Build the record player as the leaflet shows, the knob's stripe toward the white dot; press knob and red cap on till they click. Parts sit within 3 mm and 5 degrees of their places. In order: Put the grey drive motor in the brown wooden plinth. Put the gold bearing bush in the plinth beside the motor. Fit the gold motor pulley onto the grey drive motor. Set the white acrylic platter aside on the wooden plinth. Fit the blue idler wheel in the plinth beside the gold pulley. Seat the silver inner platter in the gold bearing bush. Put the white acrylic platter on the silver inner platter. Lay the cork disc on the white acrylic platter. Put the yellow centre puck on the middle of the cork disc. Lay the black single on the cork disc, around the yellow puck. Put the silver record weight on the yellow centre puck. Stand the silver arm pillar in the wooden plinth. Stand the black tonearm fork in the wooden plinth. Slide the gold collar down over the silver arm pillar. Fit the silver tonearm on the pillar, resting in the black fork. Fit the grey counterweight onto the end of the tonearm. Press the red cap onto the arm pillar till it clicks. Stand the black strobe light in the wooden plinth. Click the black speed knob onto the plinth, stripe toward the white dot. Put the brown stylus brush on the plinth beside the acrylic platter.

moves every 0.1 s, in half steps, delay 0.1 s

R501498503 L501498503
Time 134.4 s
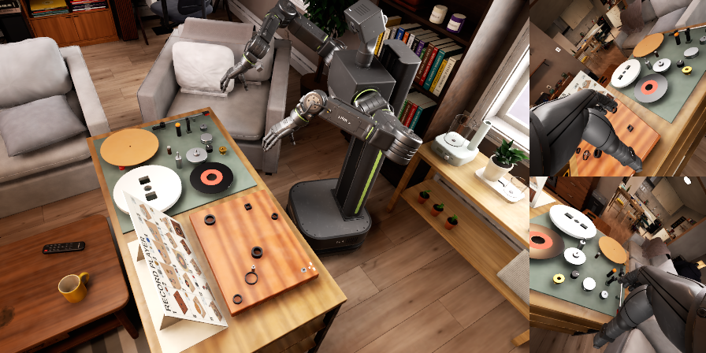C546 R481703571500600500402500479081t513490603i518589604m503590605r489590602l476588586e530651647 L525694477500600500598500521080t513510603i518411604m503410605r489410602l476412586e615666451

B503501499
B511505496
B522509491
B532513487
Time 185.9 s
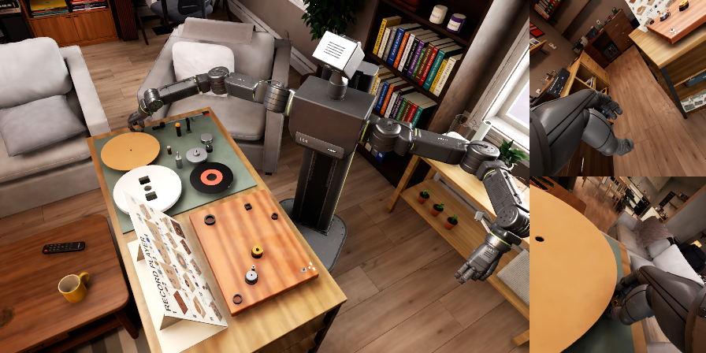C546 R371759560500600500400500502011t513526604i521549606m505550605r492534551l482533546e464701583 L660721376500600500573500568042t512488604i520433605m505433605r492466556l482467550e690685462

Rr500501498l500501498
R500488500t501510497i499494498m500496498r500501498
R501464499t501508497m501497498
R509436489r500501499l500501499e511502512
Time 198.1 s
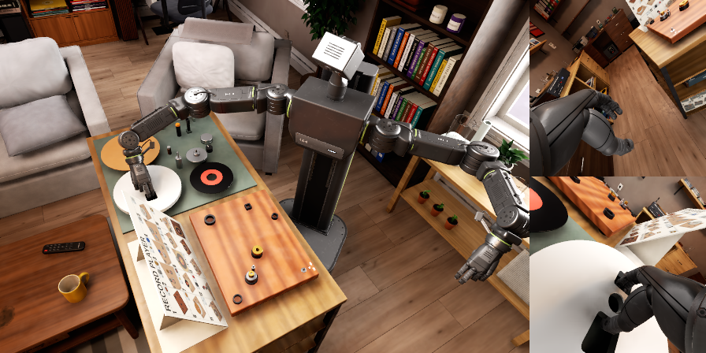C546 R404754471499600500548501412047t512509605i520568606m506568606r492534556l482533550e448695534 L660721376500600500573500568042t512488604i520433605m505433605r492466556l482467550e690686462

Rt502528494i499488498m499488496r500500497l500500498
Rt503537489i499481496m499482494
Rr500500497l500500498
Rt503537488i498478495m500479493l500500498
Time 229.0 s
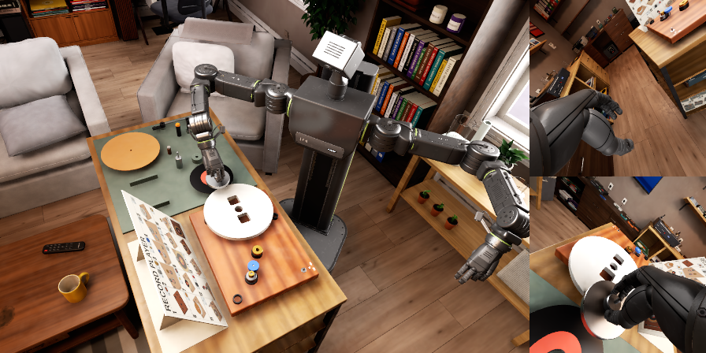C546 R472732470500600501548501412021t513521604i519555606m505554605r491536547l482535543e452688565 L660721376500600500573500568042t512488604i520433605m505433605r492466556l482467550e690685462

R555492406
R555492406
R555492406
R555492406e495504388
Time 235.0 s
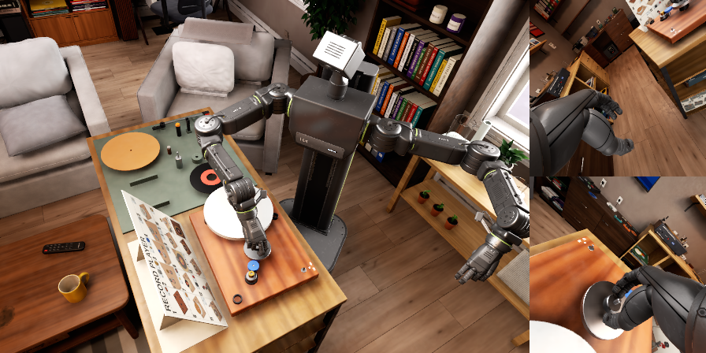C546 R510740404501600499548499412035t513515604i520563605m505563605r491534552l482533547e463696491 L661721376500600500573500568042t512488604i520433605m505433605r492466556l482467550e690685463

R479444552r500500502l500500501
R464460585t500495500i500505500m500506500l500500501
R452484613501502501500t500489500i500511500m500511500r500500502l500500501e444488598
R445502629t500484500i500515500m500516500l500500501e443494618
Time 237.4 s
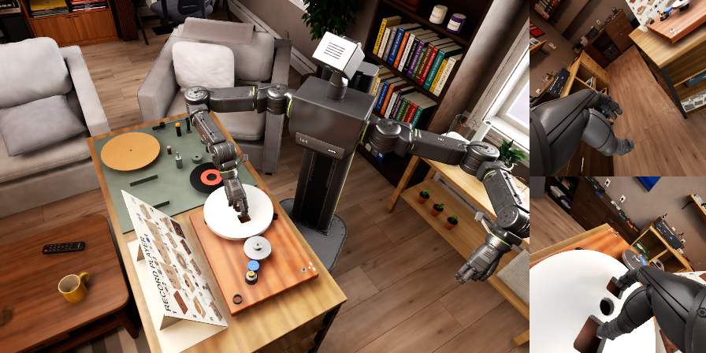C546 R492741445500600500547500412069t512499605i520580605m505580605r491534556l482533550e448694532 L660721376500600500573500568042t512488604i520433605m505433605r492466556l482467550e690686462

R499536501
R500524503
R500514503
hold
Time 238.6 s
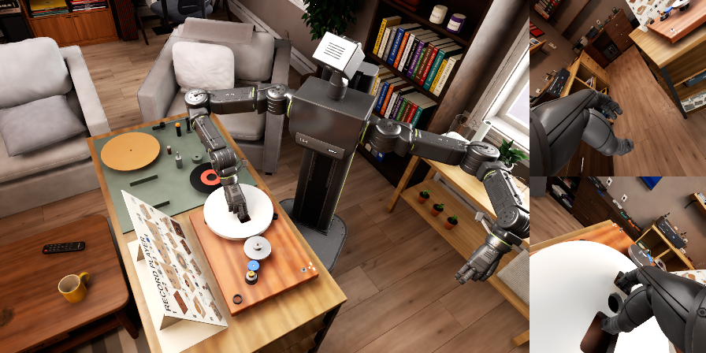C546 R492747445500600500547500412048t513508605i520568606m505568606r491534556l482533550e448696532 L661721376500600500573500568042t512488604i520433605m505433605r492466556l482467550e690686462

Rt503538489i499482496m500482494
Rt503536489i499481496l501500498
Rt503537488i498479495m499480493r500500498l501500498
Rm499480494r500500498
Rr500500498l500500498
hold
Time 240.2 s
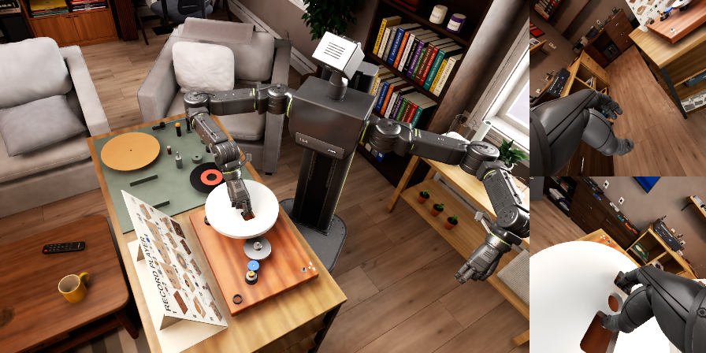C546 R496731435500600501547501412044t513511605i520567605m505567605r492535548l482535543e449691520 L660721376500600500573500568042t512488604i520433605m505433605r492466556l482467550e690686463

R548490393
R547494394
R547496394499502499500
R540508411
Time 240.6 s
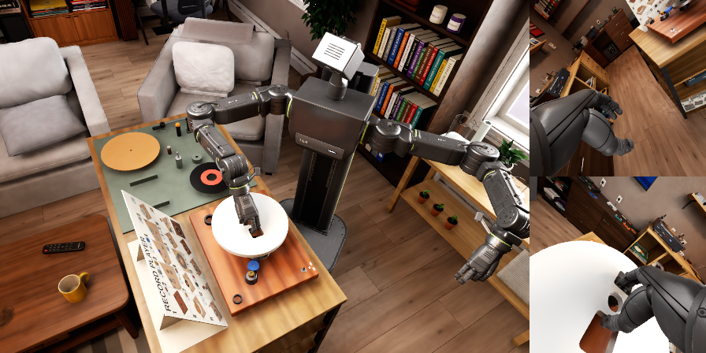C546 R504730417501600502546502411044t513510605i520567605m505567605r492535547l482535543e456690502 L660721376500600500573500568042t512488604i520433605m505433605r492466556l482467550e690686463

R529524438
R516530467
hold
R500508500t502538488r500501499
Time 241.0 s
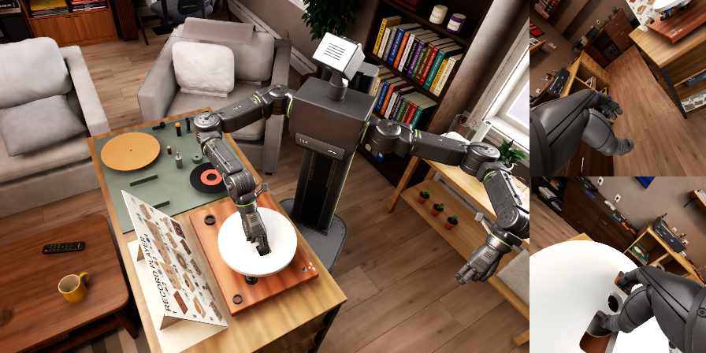C546 R509733405501600502546501411044t513510605i520567605m505567605r492535547l482535543e463692491 L661721375500600500573500568042t512488604i520433605m505433605r492466556l482467550e690686463

hold
hold
hold
hold
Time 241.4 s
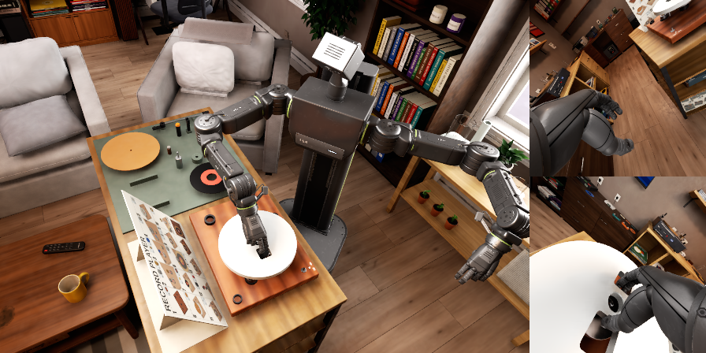C546 R510735404501600502546501411044t513510605i520567605m505567605r492536547l482535542e463693490 L660721376500600500573500568042t512488604i520433605m505433605r492466556l482467550e690686463

R500496503501500501500
R500498503
R500502503e506498492
R500504503e501496499
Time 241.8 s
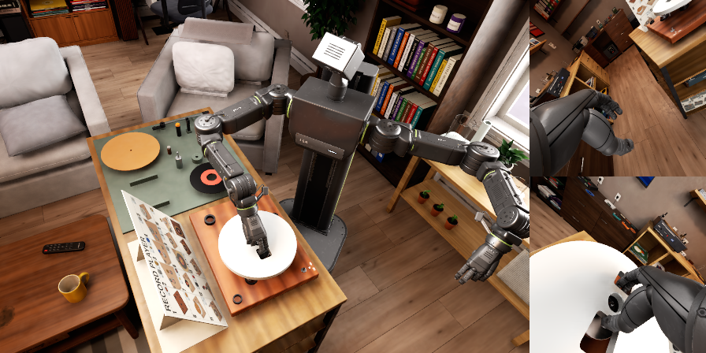C546 R510736404501600502546502411044t513510605i520567605m505567605r492536547l482535542e463693490 L660721376500600500573500568042t512488604i520433605m505433605r492466556l482467550e690686463

R500506503
R500506503
R500506503
R500506503
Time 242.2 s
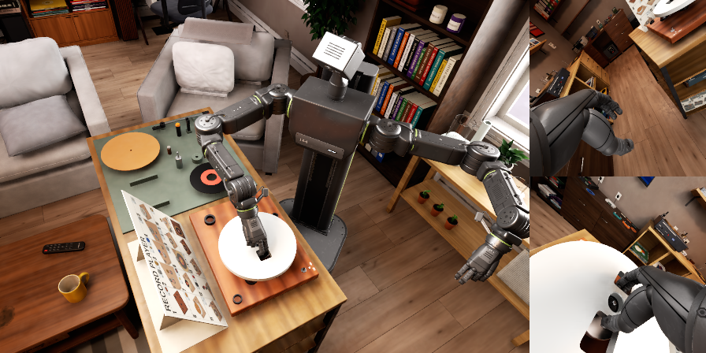C546 R510737404501600502546502411044t513510605i520567605m505567605r492536547l482535542e463693490 L660721376500600500573500568042t512488604i520433605m505433605r492466556l482467550e690686463

R501506504
R500508503
R500508503
R500506503
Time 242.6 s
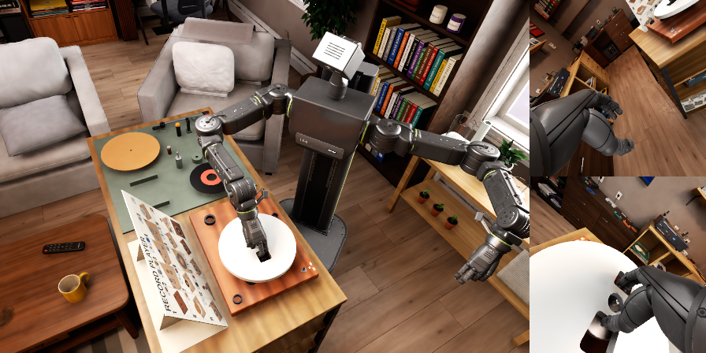C546 R510740404501600502546502411044t513510605i520567605m505567605r492536547l482535542e464694490 L660721376500600500573500568042t512488604i520433605m505433605r492466556l482467550e690686463

hold
R500500506
hold
hold
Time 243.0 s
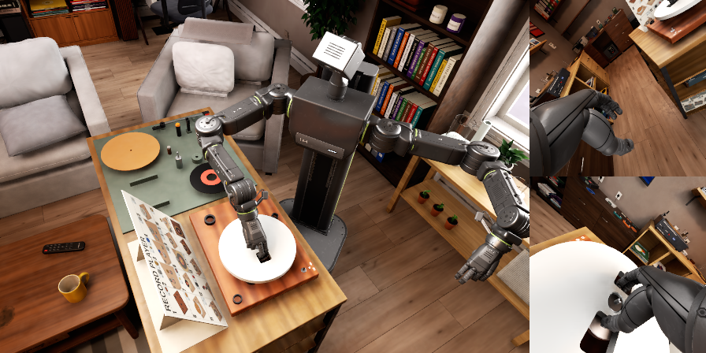C546 R510740404501600502546501411044t513510605i520567605m505567605r492536547l482535542e464695490 L661721376500600500573500568042t512488604i520433605m505433605r492466556l482467550e690686463

hold
R500494503500500500500
hold
hold
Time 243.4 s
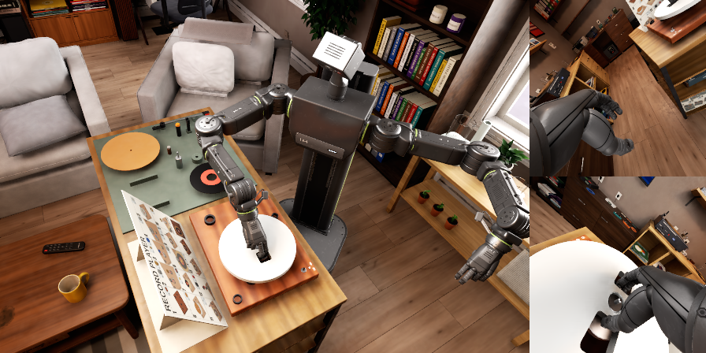C546 R510741404501600502546501411044t513510605i520567605m505567605r492536547l482535542e463695490 L661721376500600500573500568042t512488604i520433605m505433605r492466556l482467550e690686463

hold
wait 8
R500498503t501531492i499484497m500485496
Rt500512499i500494500m500494499
Rt500499500i500501500m500501500
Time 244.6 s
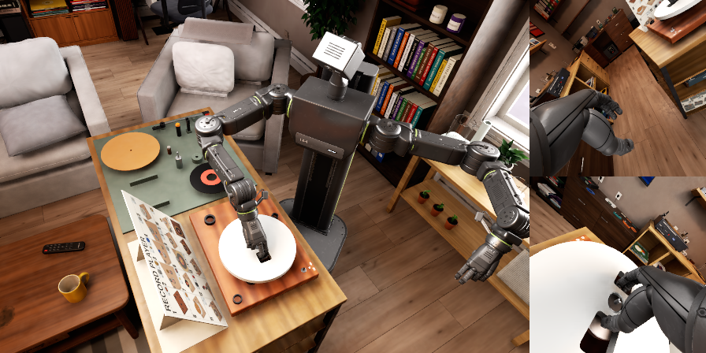C546 R510741404501600502546501411044t513510605i520567605m505567605r492536547l482535542e464695490 L660721376500600500573500568042t512488604i520433605m505433605r492466556l482467550e690686463

Rt500499500
Rt500499500i500502500m500502500
Rt500499500i500502500m500502500
Rt500496499i500505500m500505500r500500501l500500501
Rt500491499i500510500m500510500r500499503l500499503
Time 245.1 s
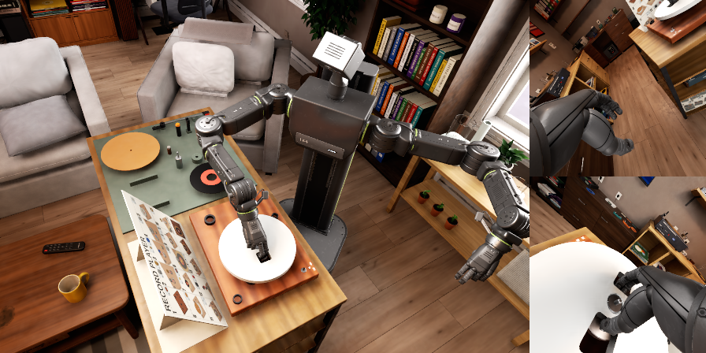C546 R510740404501600502546501411050t512507605i520569605m505569605r492536547l482535542e464695490 L661721376500600500573500568042t512488604i520433605m505433605r492466556l482467550e690686463

Rt500492500i500510500m500511500l501497503
Rt500496500i500505500r500498505l500499503
Rt500501500i500500499m501505500r500500503
R498488504i500499500r500500503l500500502
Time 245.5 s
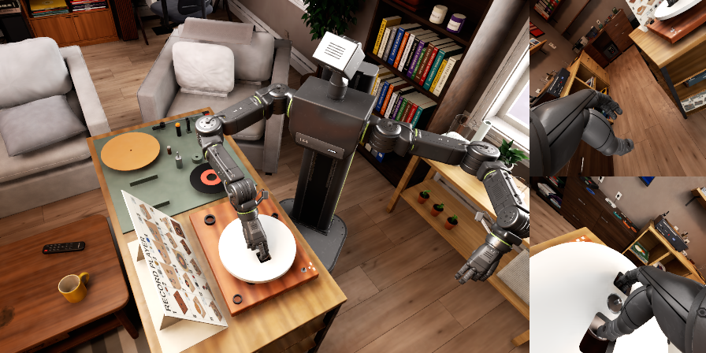C546 R510740404501600502546501411069t512498604i520579605m505580605r492535550l482533546e464695490 L661721376500600500573500568042t512488604i520433605m505433605r492466556l482467550e690686463

R498474504m500499500r500500503
R498452504m500497500r500500502
R500436503m500496500r500500502l500500501
R499436501m500498500l500500501
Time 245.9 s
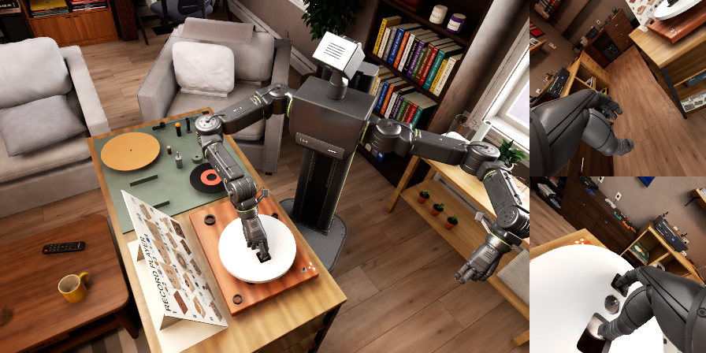C546 R510737404501600502546501411067t512500604i520579605m505580605r492534554l482533548e463694490 L660721376500600500573500568042t512488604i520433605m505433605r492466556l482467550e690686463

R499444501r500499501l500500501
R500464503l501500502
hold
hold
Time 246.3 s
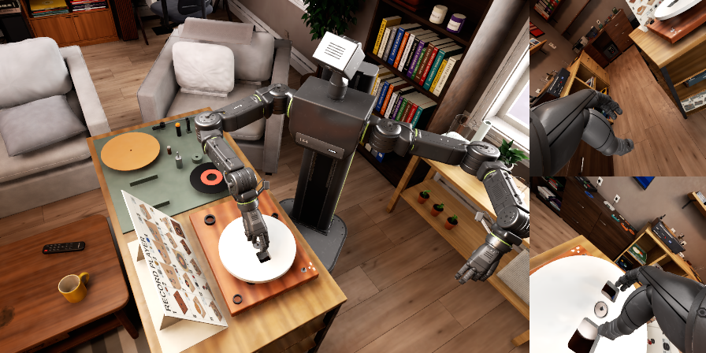C546 R510728404501600502546501411066t512500604i520578605m505578605r492534556l482533549e463690490 L661721376500600500573500568042t512488604i520433605m505433605r492466556l482467550e690686463

hold
hold
hold
B496494492
B489482478
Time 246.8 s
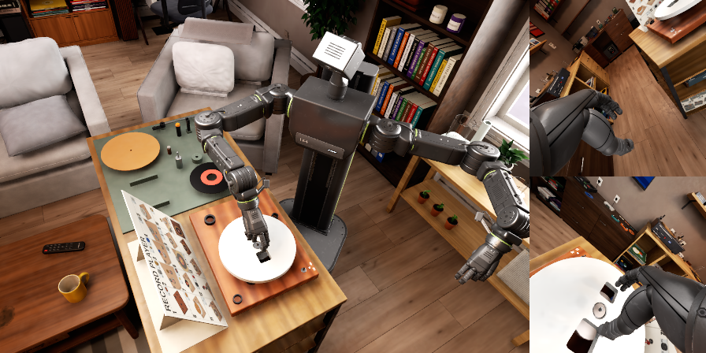C546 R510727404501600502546501411066t512500604i520578605m505578605r492534556l482533550e463689490 L661721376500600500573500568042t512488604i520433605m505433605r492466556l482467550e690686463

R496498507500500500500 B480469461
R490496513 B473459448
B469453440
B468451439
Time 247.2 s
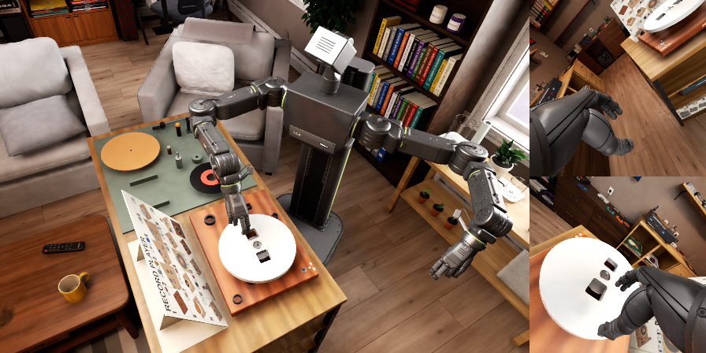C546 R491727423501600502537502407066t512500604i520578605m505578605r492534556l482533550e453689514 L638721380500600500580500560042t512488604i520433605m505433605r492466556l482467550e677686464

B470454443
B475462452
B483474466
B492487482
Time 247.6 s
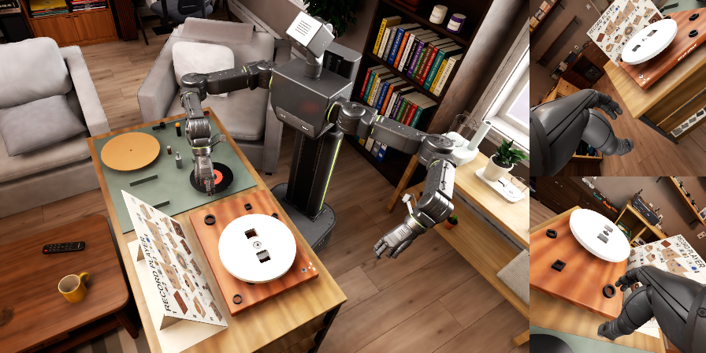C546 R464727460501600502521501402066t512500604i520578605m505578605r492534556l482533550e442689553 L602720393500600500588500547042t512488604i520433605m505433605r492466556l482467550e654686468

B498490488
B499481480
B497466464
B495453450
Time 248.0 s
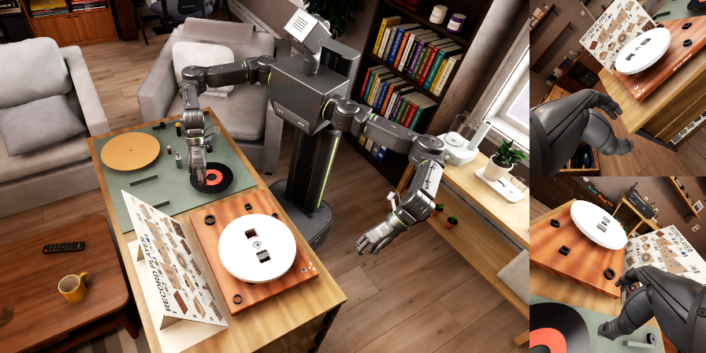C546 R457728469501600503515503401066t512500604i520578605m505578605r492534556l482533550e439689566 L591722395499600501591500542042t512488604i520433605m505433605r492466556l482467550e645686469

B494444441
B493442438
B493445441
B495453449
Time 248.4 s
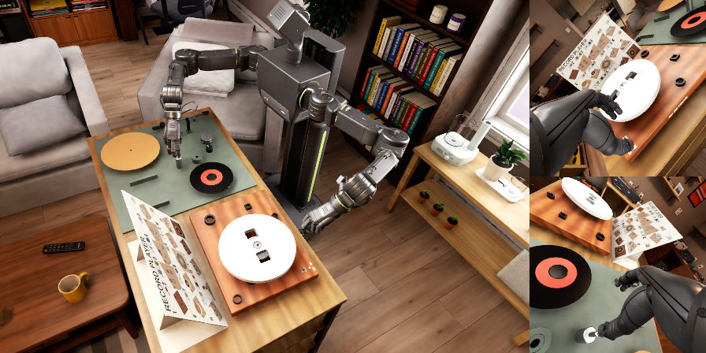C546 R431727502502600501502501400066t512500604i520578605m505578605r492534556l482533550e427689604 L554720410500600500596500529042t512488604i520433605m505433605r492466556l482467550e615686475

B497466463
B498482480
hold
hold
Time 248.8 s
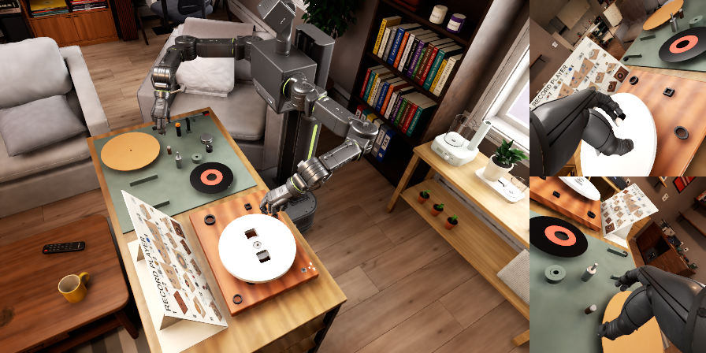C546 R412727535502600501488501401066t512500604i520578605m505578605r492534556l482533550e422689630 L521720427500600499599500516042t512488604i520433605m505433605r492466556l482467550e595686481

hold
hold
hold
hold
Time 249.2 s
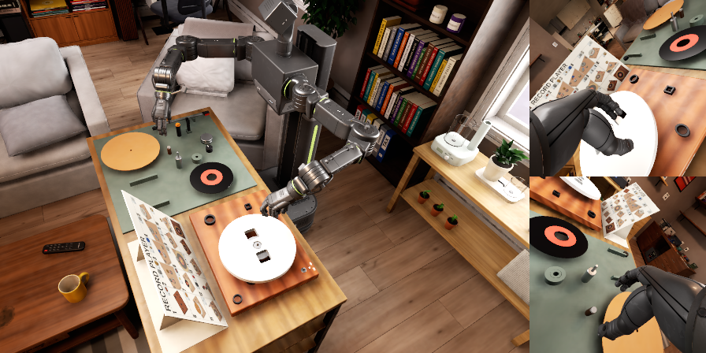C546 R413727533501600502488502401066t512500604i520578605m505578605r492534556l482533550e423689630 L522721425500600500599500516042t512488604i520433605m505433605r492466556l482467550e595686481

hold
hold
hold
hold
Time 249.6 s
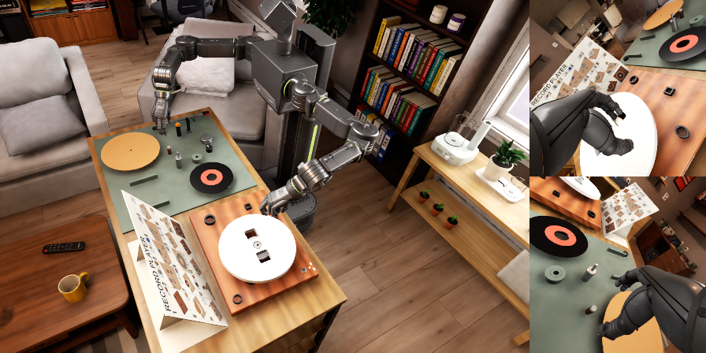C546 R413727533502600502488502401066t512500604i520578605m505578605r492534556l482533550e422689630 L522721425500600500599500516042t512488604i520433605m505433605r492466556l482467550e595686481

hold
Rm500498500
Rt500497500i498503500m499486496
Rt500493500i495507499m499470485
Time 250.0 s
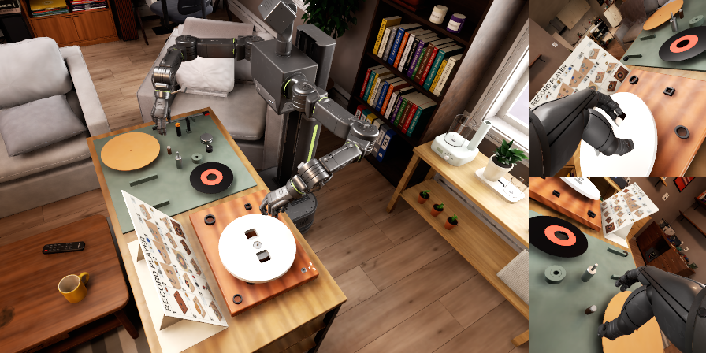C546 R413727533502600502488502401066t512500604i520578605m505578605r492534556l482533550e422689630 L522721426500600500599500516042t512488604i520433605m505433605r492466556l482467550e595686481

Rt500491500i494509499m500463466
Rt500492499i495507499m501475464
Rm501490475
hold
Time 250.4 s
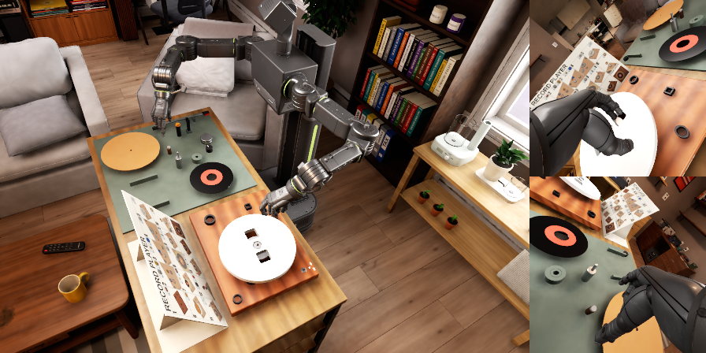C546 R413727533502600502488502401060t512491604i514588604m505539573r492534556l482533550e422689630 L522721425500600500599500516042t512488604i520433605m505433605r492466556l482467550e595686481

Rt501500500m500499497
hold
Rm500500499 Lt500501500i499498501m500501500
Lt500506501i498492502m499511496
Lt500514501i496485501m499522483
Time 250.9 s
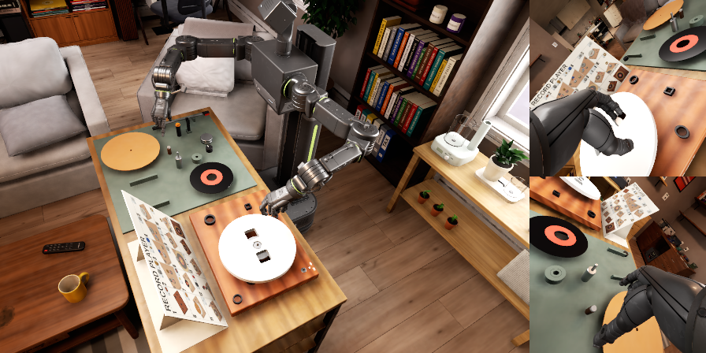C546 R413727533502600502488502401060t513490603i513587604m505537563r492534556l482533550e422689630 L522721425500600500599500516043t512488604i520432605m505433605r492466556l482467550e595686481

Lt500519499i495483498m500526468
Lt501516498i495487497m501519467
Lm501508477
Lt500504499
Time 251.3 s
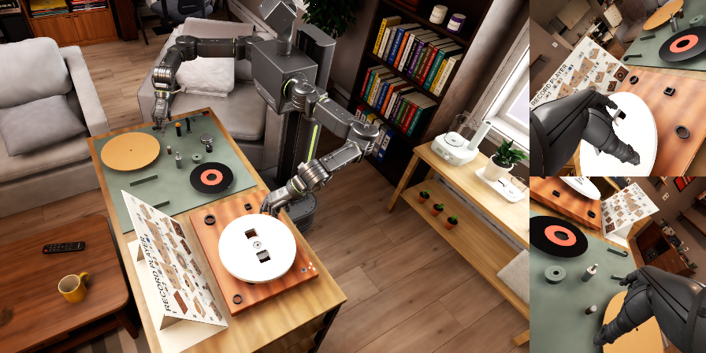C546 R413727533502600502488502401060t513490603i513587604m505537562r492534556l482533550e422689630 L522721425500600500599500516054t512504605i515415605m504459580r492466556l482467550e595686481

Lm500500495
hold
hold
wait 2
R492486506t500507501i500497501 L490484508t500497501i500503501
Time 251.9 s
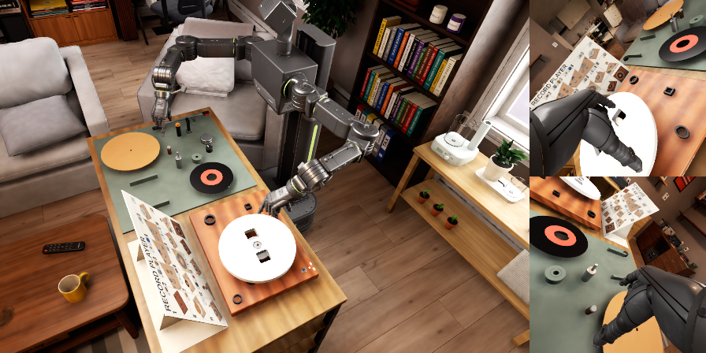C546 R413727533502600502488502401060t513490603i513587604m505537562r492534556l482533550e422689630 L522721425500600500599500516061t513511603i513411604m505463562r492466556l482467550e595686481

R479476509500504500500t500509501i500492501 L475472517t500492501i500508501
R459482517497516497500t500508501i500489501 L443478534502496500500t500489501i500511501
R443500525495530495500t500506500i500497500 L414496550504494501500t500494500i500507500
R422520533494542492500t500505500 L391512562506490501500t500496500i500505500
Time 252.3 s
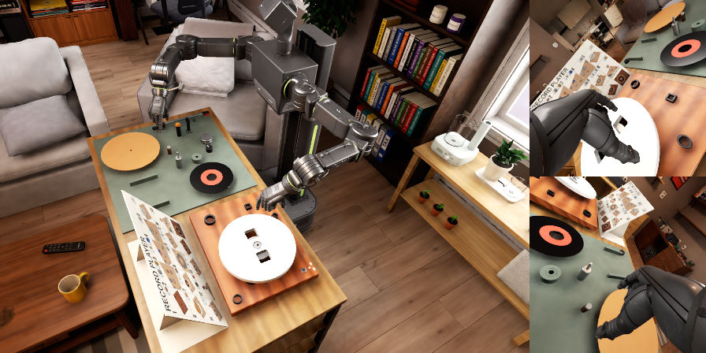C546 R409725535502600501484501401046t513499604i513577607m505537562r492534556l482533550e422688630 L517718428500600500599500517047t513501605i513421605m505463562r492466556l482467550e594686480

R409530538494548492500i500500499 L381520568505490503500t500497500i500504500
R402536541494550492500 L377522569505490503500t500492501i500509501m500500499r500500499l500500499
R400536542493550494500i500497500 L376524571505492503500t500498500i500502500m501500500r499500500l500501500
R398538542493550494500t500509500i500494500m500500499r500500499l500500499 L376524571505492503500i500498500m500500501
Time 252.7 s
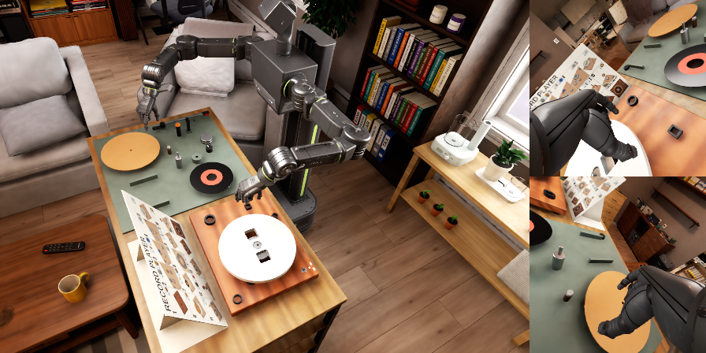C546 R395730540507600496459499409042t513503604i513577605m505537562r492534556l482533550e422691634 L498721439499600504598500522037t513496605i513428606m505463562r492466555l482467550e587686476

R398538542493550494500t499500500i500499500m500499500r499500500l500499500e500510502 L376524571503492503500m500500501
R398538542493550494500m500499500 L376524571503490503500
R397538543493552494500t500496500 L376522571503490503500
R397538543494552492500 L376522571505490503500e397518476
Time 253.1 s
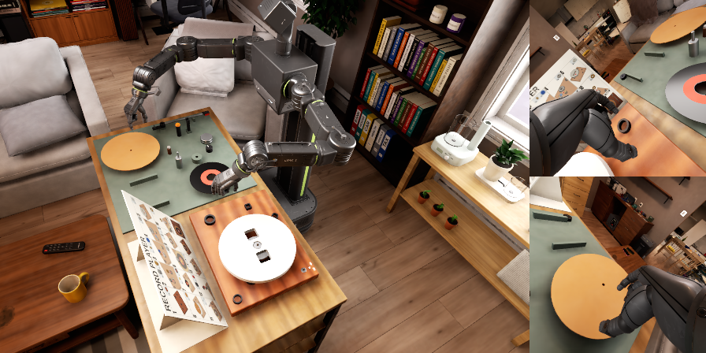C546 R378736546509599490435499424039t512504605i513575606m505536562r491533556l482532550e422693636 L477726450498600506596500527041t513497605i513425605m505463563r491466555l482468550e575689471

R402538542494550492500m500501500l500501500 L376522571505490503500r501500500e394512481
R416534535495546495500r501500500 L375524569505490503500
R431534529497540497500 L375524569503492503500
R452540520496526499500 L377524569503492503500
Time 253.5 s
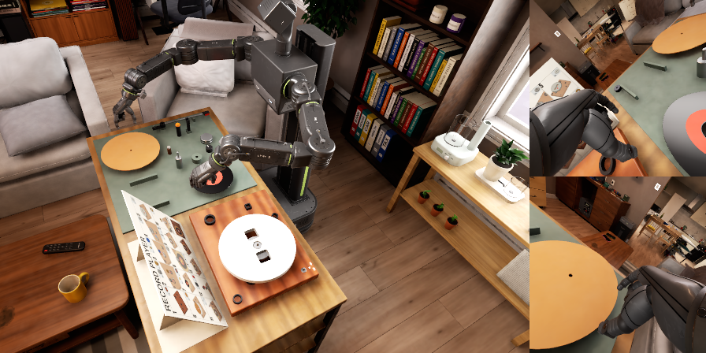C546 R362742552511598484417500444041t513503605i513576605m505537562r492533556l482533550e423696633 L457730461497599509595500532041t513497604i513424605m505463563r492466555l482468550e558691467

R470546513498514500500 L377524569503490503500
R486536509 L377524569503490503500
R495520505 L376524571505490503500
L376524571505490505500
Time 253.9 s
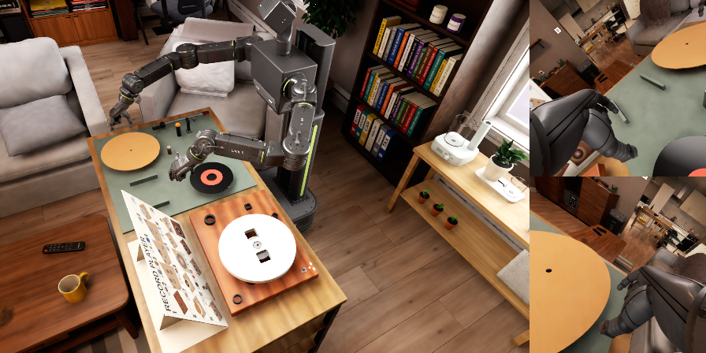C546 R357749554510598483413500451041t513503605i513576605m505537562r492533556l482533550e423699630 L436734472496599512593500537041t513497604i513424605m505463563r492466555l482468550e538694468

L379524570503490505500e378514545
L377524569503490505500e374510556
L377524567503490503500
L377524569503490503500
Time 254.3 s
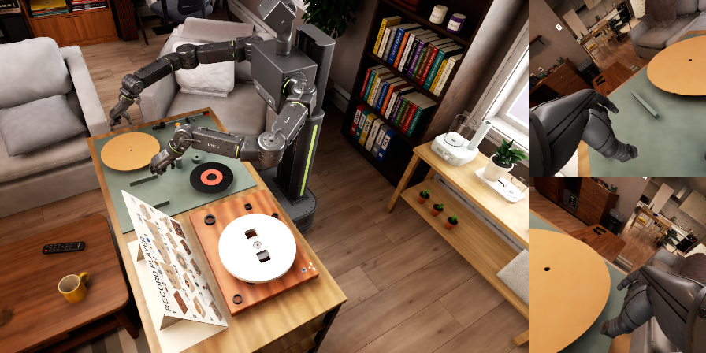C546 R357749554510598483413500452041t513503605i513576606m505537562r492533556l482533550e423699629 L418737482493599514591500541041t513497604i513424605m505463563r492466555l482468550e518697474

L379526568503490503500
L386528563503490503500
L398530556503492503500
L426538542
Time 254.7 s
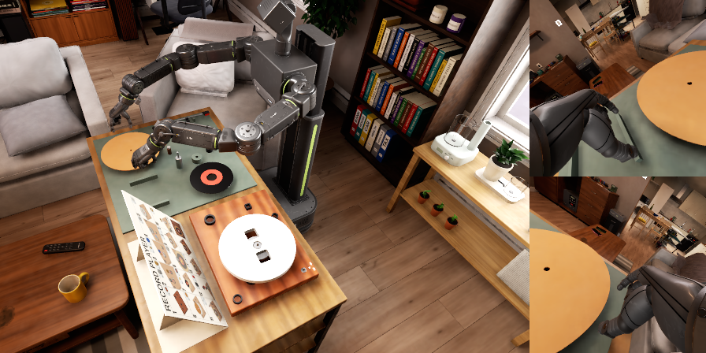C546 R357749554510598483413500452041t513503605i513576605m505537562r492533556l482533550e423699629 L396742494492598517589499547041t513497604i513424605m505463563r492466555l482468550e498699488

L457542527
L483534510
L496520501
L502508499500498502500
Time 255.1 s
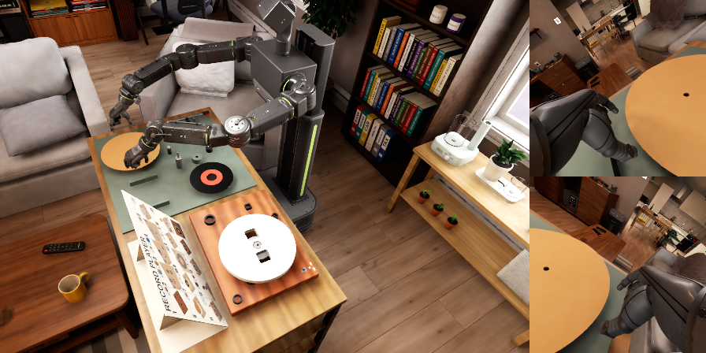C546 R357749554510598482413500452041t513503605i513576605m505537562r492533556l482533550e423699630 L388748498491598518588499548041t513497604i513424605m505463563r492466555l482468550e489701500

hold
hold
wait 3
R506496499
hold
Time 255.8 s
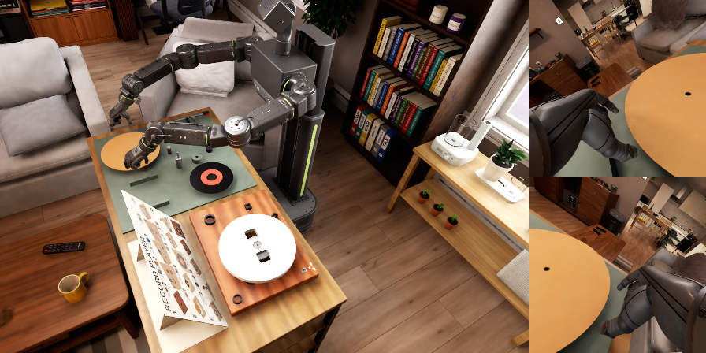C546 R357749554510598482413500452041t513503605i513576605m505537562r492533556l482533550e423699629 L388749498490598517587500548041t513497604i513424605m505463563r492466555l482468550e488702500

L504496501
hold
hold
hold
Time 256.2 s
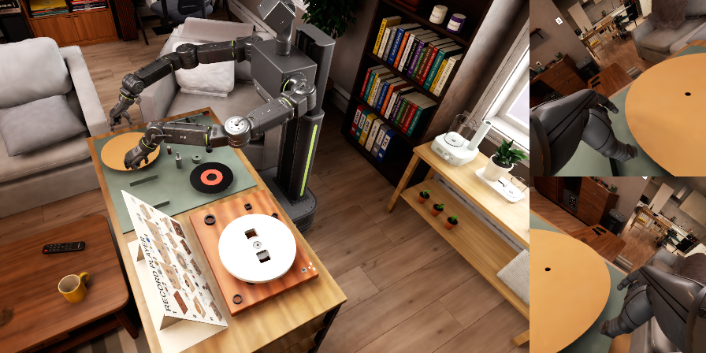C546 R357749554510598482413500452041t513503605i513576605m505537562r492533556l482533550e423699630 L388749498490598517587500548041t513497604i513424605m505463563r492466555l482468550e488702500

R504514499 L506514499
R504528499 L509528498
R504540499 L507540497
R504540501 L504540499
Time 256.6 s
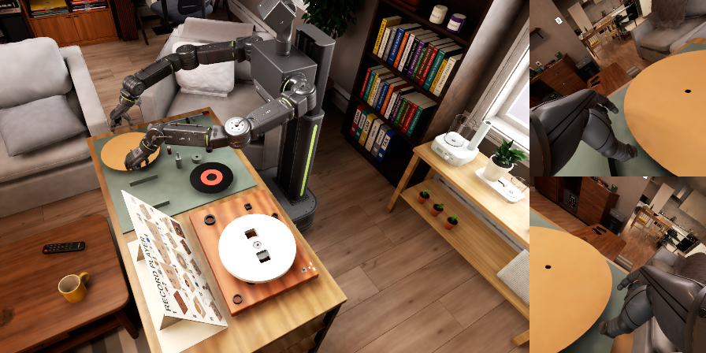C546 R357752554510598482413500452041t513503605i513576605m505537562r492533556l482533550e423700629 L388752498490598517587500548041t513497604i513424605m505463563r492466555l482468550e489703500

R505528497 L503528505
R507512496 L500514508
R508502492 L500504508
R510500492 L500500510
